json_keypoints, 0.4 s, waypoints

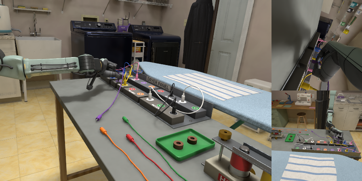R 551 -387 61, 62 -70 -36, 77 64 6, 0, tips 22 40 128, 25 65 131, 8 54 76, -13 52 67. Base. Camera -463 -716 329, 93 22 -31, 25 -97 6
{"arm": {"points": [477.3, -303.1, 104.0, 543.5, -393.7, 60.4, 558.9, -380.9, 61.6], "thumb": [22.0, 40.5, 128.3], "index": [25.0, 64.7, 131.1], "middle": [8.3, 54.2, 75.6], "ring": [-13.4, 52.2, 67.3]}, "base": [0.0, 0.0, 0.000]}

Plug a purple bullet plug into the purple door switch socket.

{"arm": {"points": [477.9, -301.9, 113.9, 544.1, -392.5, 70.0, 559.6, -379.5, 71.3], "thumb": [26.0, 57.2, 120.2], "index": [27.8, 48.6, 121.0], "middle": [8.3, 54.2, 75.7]}, "base": [0.0, 0.0, 0.001]}
